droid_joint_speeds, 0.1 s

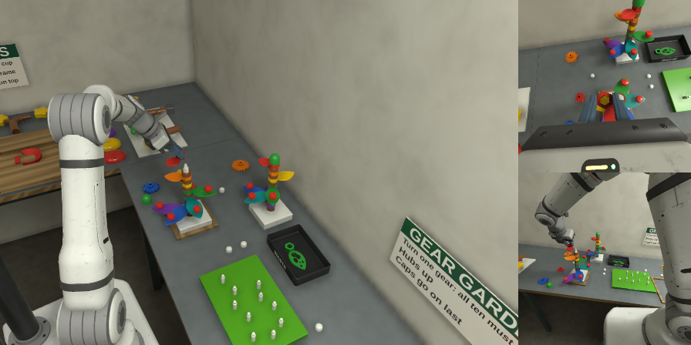R joints -60 25 98 -44 51 -84, 461 442 282, 58 -9 -81, -16 -99 -1, 28. Torso joints 516. Base. Camera 65 -543 1037, 46 63 -62, 83 -56 4

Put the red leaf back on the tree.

[0.08, -0.14, 0.23, -0.08, -0.15, -0.02, 1.00, 0.001, 0.000, 0.000, 0.00]
